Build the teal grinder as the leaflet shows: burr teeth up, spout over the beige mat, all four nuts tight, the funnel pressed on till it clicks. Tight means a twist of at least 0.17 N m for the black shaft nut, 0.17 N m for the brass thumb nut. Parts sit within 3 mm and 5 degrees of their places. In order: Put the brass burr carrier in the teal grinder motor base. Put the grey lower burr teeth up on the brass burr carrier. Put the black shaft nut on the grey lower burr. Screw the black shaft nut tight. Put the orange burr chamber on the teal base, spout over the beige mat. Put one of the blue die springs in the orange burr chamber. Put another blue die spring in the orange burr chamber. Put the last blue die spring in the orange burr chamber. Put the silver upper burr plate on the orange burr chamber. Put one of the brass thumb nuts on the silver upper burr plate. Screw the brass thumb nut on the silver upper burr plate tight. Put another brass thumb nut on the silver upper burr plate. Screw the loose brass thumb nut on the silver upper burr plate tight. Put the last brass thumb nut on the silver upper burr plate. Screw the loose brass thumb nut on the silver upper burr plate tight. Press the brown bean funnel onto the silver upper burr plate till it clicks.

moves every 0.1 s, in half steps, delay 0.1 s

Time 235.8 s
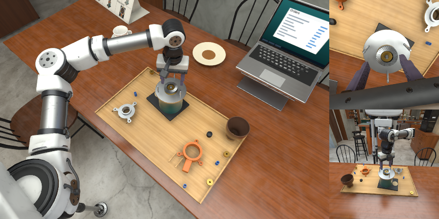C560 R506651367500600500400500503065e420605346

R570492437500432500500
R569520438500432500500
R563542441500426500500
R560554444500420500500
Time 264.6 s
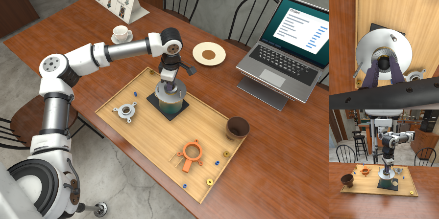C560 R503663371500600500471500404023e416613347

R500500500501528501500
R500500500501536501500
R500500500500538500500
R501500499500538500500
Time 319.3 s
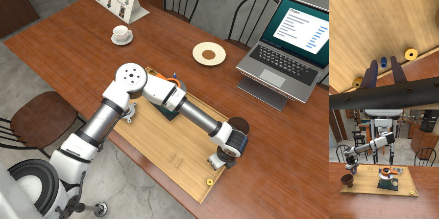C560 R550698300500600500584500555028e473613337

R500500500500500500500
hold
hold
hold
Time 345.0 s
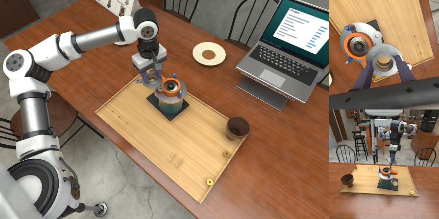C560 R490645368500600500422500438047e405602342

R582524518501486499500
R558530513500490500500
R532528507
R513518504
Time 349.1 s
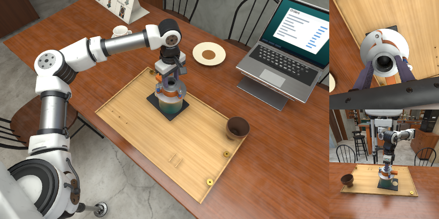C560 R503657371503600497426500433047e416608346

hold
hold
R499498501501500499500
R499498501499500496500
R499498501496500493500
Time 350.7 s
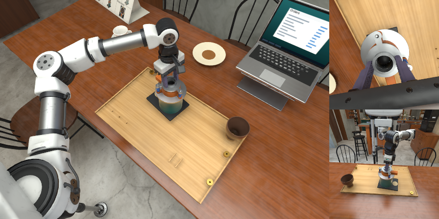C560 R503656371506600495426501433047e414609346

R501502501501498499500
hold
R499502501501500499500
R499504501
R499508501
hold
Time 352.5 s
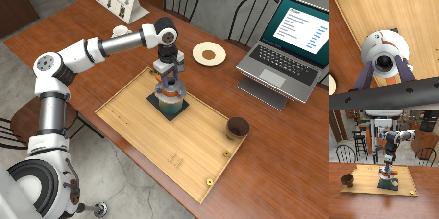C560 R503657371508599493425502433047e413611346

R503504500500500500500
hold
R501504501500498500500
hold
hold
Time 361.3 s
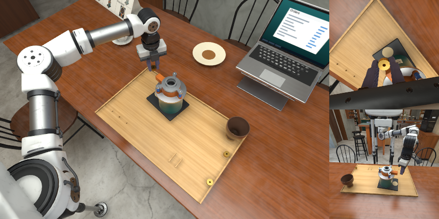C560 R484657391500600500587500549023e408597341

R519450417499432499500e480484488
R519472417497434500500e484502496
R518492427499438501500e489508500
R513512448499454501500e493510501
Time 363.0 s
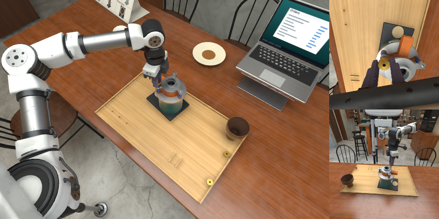C560 R489654368501600500538500593023e403598340

R501512501
hold
R500500500500500500500
R501500501
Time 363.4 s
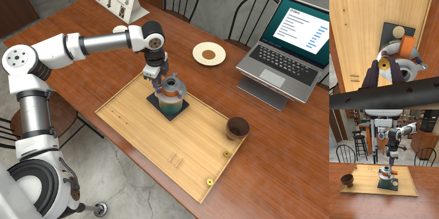C560 R489655368500600500538500593023e403598340

hold
hold
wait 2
R500500503500526500500
R501500504500554500500
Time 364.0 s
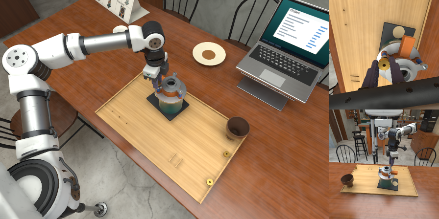C560 R489655368500600500539500592023e403598341

R501500504501584499500
R501500504501602499500
R501500504501614499500
R503500503501616499500
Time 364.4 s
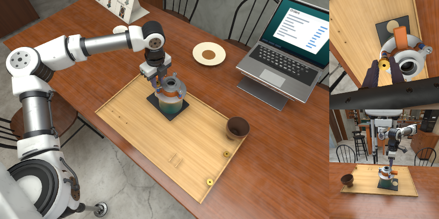C560 R489655368500600499586500552023e403603342

R503500503501616499500
R503500503501616499500
R501500501501616499500
R501500501500616497500
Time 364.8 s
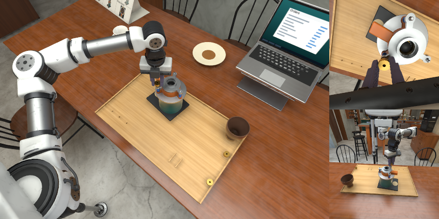C560 R489655368499600500596501472023e404607343

R501500501499616499500e504528507
R501500501500616500500
R501500501500616500500
R501500501500616497500e499494499
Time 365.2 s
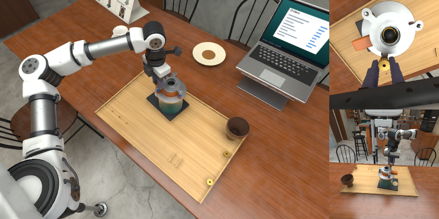C560 R489655368499600500544500410023e404612344

R501500501500616497500
R500500503500616500500
R500500503500616500500
R500500503500616500500e501506501
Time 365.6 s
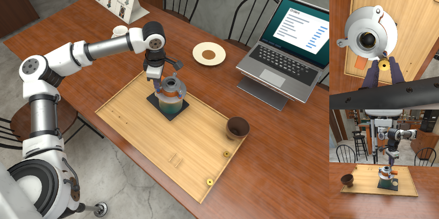C560 R489655368499600500464500407023e404612344

R500500503501616499500e496484496
R500500503501616499500
R500500503500616500500
R500500503500616500500
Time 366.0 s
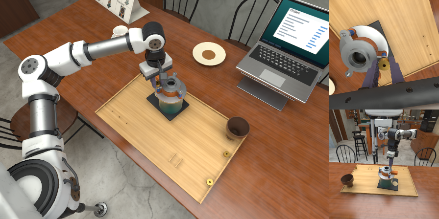C560 R489655368500600500407500464023e404612344

R500500503501616499500e499496499
R500500503501616499500e496482496
R500500503501616499500
R500500503500612500514
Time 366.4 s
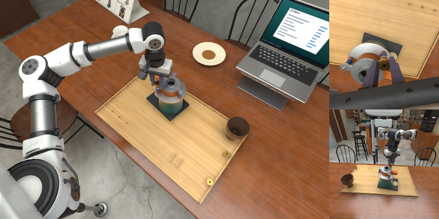C560 R489655368500600500410500544023e403611344

R501500504500596500509
R501500504500572497500
R500500500499542499500
hold
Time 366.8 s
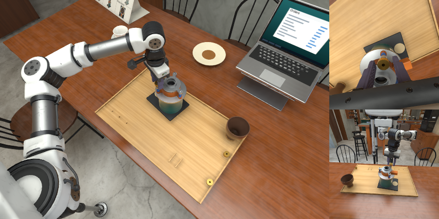C560 R489655368501600500452500588032e403614344

hold
hold
hold
hold
R500500500500474500500
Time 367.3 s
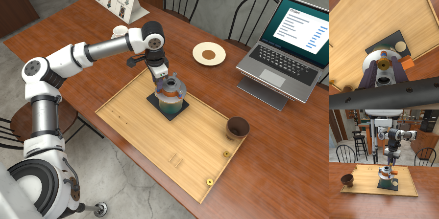C560 R489655368500600500455500589032e404614345

R500500500500442500500
R500500500500412500500
R503500500501392501500
R501500501501382501500
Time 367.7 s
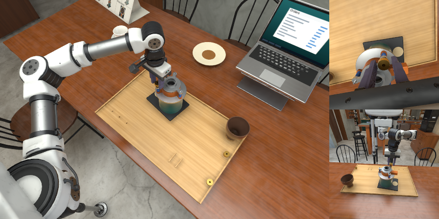C560 R489655368500600500414500551032e403611344

R500500500500378500500
R500498500500378500500
R500498500500380500500
R501500501500380500500
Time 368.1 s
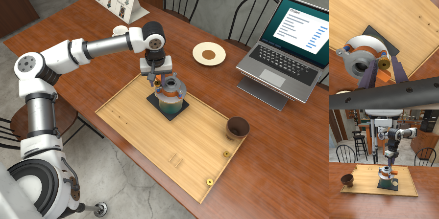C560 R489655368500600501406500467032e403606343

R500500500500378500500
R500500500500378500500
R500500500500378500500
R500500500500380500500
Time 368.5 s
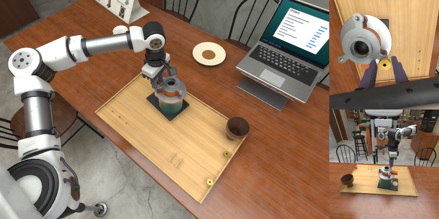C560 R489655368500600500465500406032e404601341

R500500500500380500500
R500500500500378500500e499490496
R500500500500378500500e499500499
R500500500500380500500
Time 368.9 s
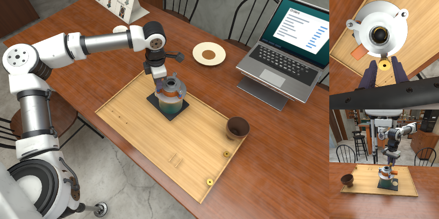C560 R489655368500600500549500413032e404598340

R500500500500380500500e499504501
R500498500500378500500
R500502500500378500500e499506501
R500500500500378500500e499504501
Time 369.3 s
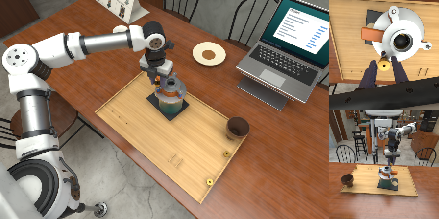C560 R489655368500600500598500482032e404597340

R500500500500380500500
R500500500499380501500e500498500
R500500500499378501500e501504501
R500500500500378500500
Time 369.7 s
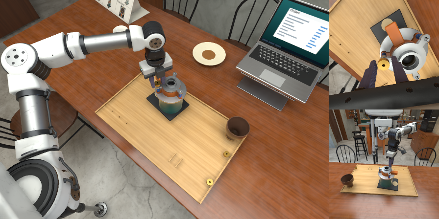C560 R489655368500600499577500563032e403597340

R500498500501382501485
R500498500500400500500
R500500500500430500500
R499502501500486500500
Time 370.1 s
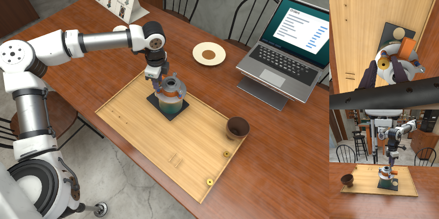C560 R489655368501600500518500598029e404592338

R500500500499540501500
R500500503500584500500e498532513
R500500503501610499500
R500500503501622499492
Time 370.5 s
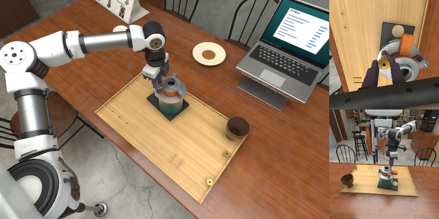C560 R489655368500600500562500579024e403596340

R500500503500624500500
R500500503501624499500
R501500504500624497500
R501500504500624497500
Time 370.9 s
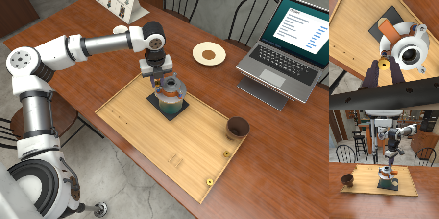C560 R489655368499600499600501503024e403602342

R501500504501624499500
R501500504501626499500
R501500504500626497500
R501500504500624497500
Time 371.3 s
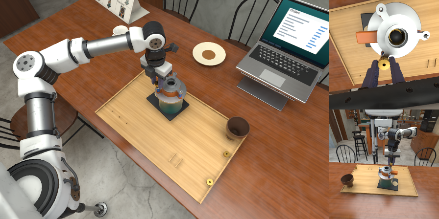C560 R489655368499600499565500424024e404607343

R501500504500624497500
R503500503500624497500
R503500503500624497500
R503500503500624497500e500500500
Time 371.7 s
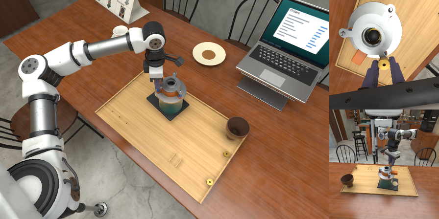C560 R489655368499600500484500401024e404611344

R503500503501626499500
R501500501501626499500
R501500501501624499500
R501500501501624499500e500500500
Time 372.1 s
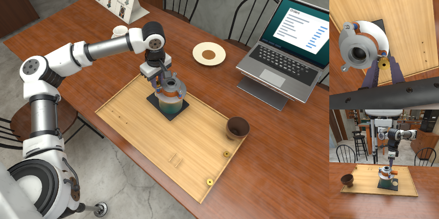C560 R489655368500600500413500450024e404613344

R501500501499624499500e500484497
R501500501499622499500
R501500501501622499500
R501500501501622499500
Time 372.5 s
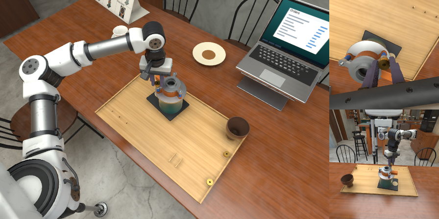C560 R489655368500600500406500535024e404612344

R501500501500620497514
R501500501499600499509
R500500503500576500500
R500500503501542499500
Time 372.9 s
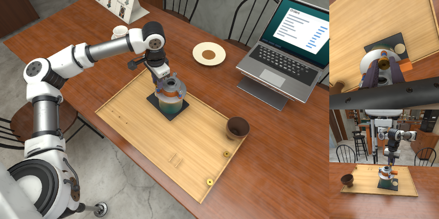C560 R489655368500600500453500588030e404615345

hold
R500500500500502500500
hold
hold
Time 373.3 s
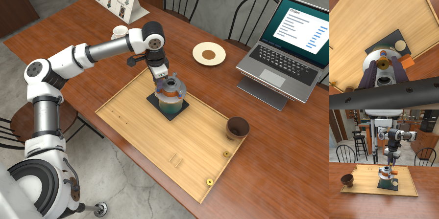C560 R489656368500600500459500591033e404616345

hold
R499500499500474500500
R500500500500442500500
R500500500500412500500
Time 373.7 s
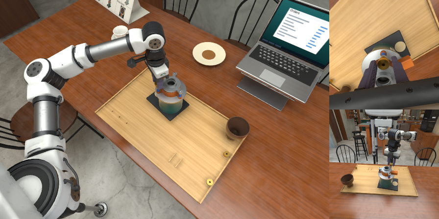C560 R489656368500600500442500582033e404615345

R500500500500392500500
R500500500500380500500
R500500500500378500500
R500500500500378500500
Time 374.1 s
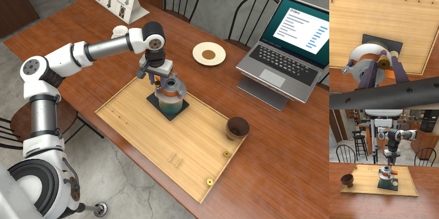C560 R489655368500600501401500514033e404611344

R500500500500378500500
R501500499500378500500
R500500500500378500500
R500500500500378500500
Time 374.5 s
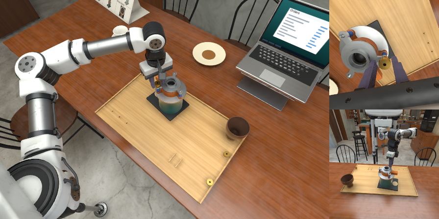C560 R489656368499600501426500433033e403606343

R500500500499378499500
R500500500500378500500
R500500500500378500500
R500498500500378500500
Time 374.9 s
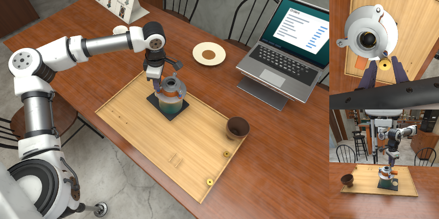C560 R489656368500600500505500400033e404601341

R499500499500378500500
R500500500500378500500e500482494
R500500500500378500500e500500500
R500500500500378500500
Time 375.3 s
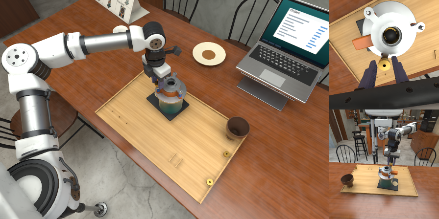C560 R489656368500600500580500440033e404597340

R500500500500378500500e499506501
R500498500500378500500
R500500500499378501500e500500500
R500500500499378501500e500508503
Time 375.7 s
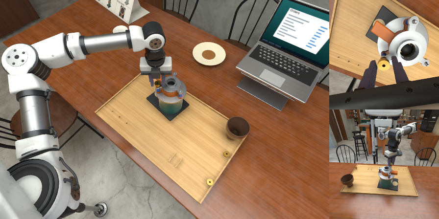C560 R489655368500600500597500523033e404596340

R500502500500378500500
R500500500500378500500e500502500
R500498500501382501484e500502500
R500500500499400501500
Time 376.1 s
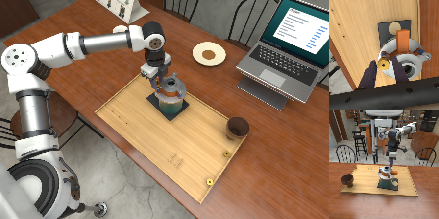C560 R489655368500600500545500589033e403598340

R500500500500428500500
R500500500500484500500
R500500503500540500500
R500500503500584500500
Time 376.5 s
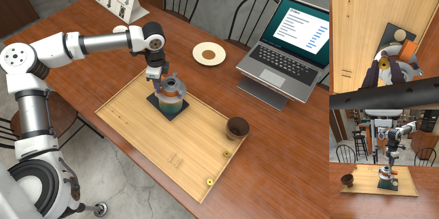C560 R489656368500600500529500596023e404597340

R500500503501610499493
R500500503501622499504
R500500503501624499500
R500500503501624499500e498534510
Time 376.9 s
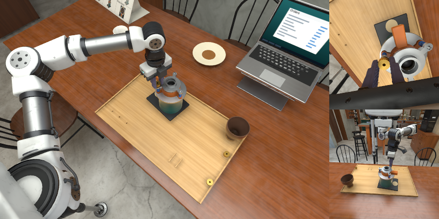C560 R489656368500600500590500544023e403602342

R500500503500624500500
R501500501500624500500
R501500501500624500500
R501500501500624497500
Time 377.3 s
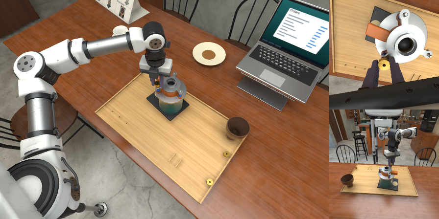C560 R489656368499600500591501459023e404608343

R501500501500624497500
R500500503501624499500
R500500503500624500500
R500500503500622500500e500500500
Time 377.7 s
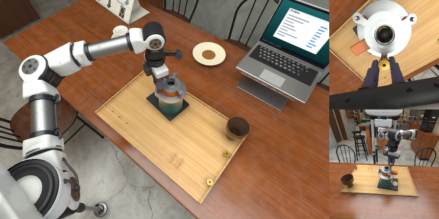C560 R489656368499600500526500403023e404612344

R500500503500622500500e499492499
R500500503500624497500
R500500503500624497500
R500500503500624500500e500502500
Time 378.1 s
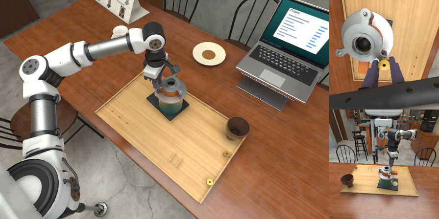C560 R489656368500600500442500418023e404613344

R500500503500624500500e500484497
R500500503501622499500
R500500503501622499500
R501500504501624499500
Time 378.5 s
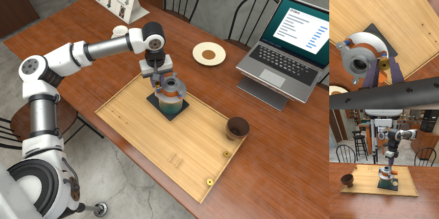C560 R489656368500600500400500492023e404612344

R501500504501624499500e501492499
R501500504501624499500e496484496
R501500504501620499515
R501500504501602499509
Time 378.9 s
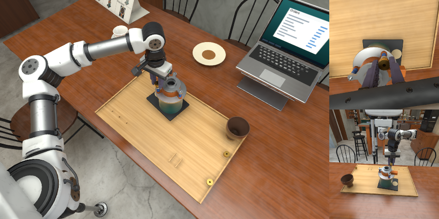C560 R489656368500600500430500571023e404612344

R501500504501576499500
R503500503501544499500
hold
hold
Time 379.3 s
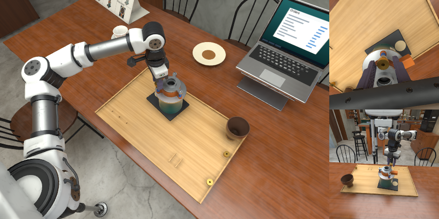C560 R489656368500600500460500592032e404613345

hold
hold
hold
R500500500500472500500
R500500500500442500500
